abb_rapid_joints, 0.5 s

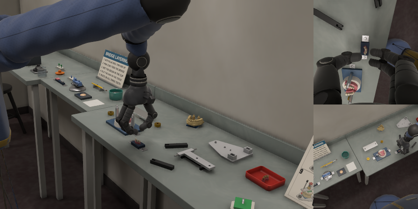R joints 122 50 -125 132 -70 8 -17, 575 -277 881, 0 0 -100, -100 -8 0, 18, tips 0 -21 159, 15 19 161, -15 19 160. Torso joints 588. Camera -23 -1301 1413, 52 78 -34, 84 -54 4
MoveAbsJ [122.4,49.6,-125.3,131.6,-69.8,8.5,-17.3], vmax, fine, tool0;
g_MoveTo 17.8;
Set_thumb [0.0,-21.2,159.0];
Set_index [15.2,19.3,160.5];
Set_middle [-15.2,18.9,160.4];
Set_torso [588.1];

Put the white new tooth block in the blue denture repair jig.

MoveAbsJ [121.1,49.6,-125.6,131.4,-69.2,7.2,-19.4], vmax, fine, tool0;
g_MoveTo 17.7;
Set_thumb [0.0,-21.3,158.9];
Set_index [15.2,19.4,160.4];
Set_middle [-15.2,19.0,160.4];
